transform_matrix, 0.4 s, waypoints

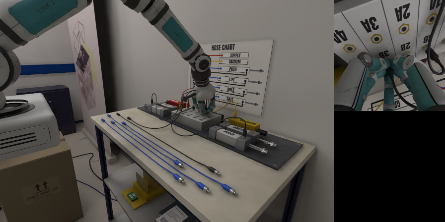R 770 -36 73, 40 15 -91, 85 31 42, 8, tips 0 -12 143, 11 -3 145, 7 9 144, -8 9 144, -11 -3 146. Base. Camera 130 -552 324, 59 75 -30, 79 -62 -1
matrix: -0.346 0.850 0.398 0.770 0.938 0.314 0.146 -0.036 -0.001 0.424 -0.906 0.073; gripper: 0.008; thumb: 0.000 -0.012 0.143; index: 0.011 -0.003 0.145; middle: 0.007 0.009 0.144; ring: -0.008 0.009 0.144; little: -0.011 -0.003 0.146
base: 0.000 0.000 0.000

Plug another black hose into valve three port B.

matrix: -0.345 0.850 0.398 0.770 0.938 0.310 0.153 -0.036 0.006 0.426 -0.905 0.073; gripper: 0.000; thumb: 0.000 -0.013 0.143; middle: 0.007 0.010 0.145; ring: -0.007 0.010 0.145; little: -0.011 -0.003 0.145
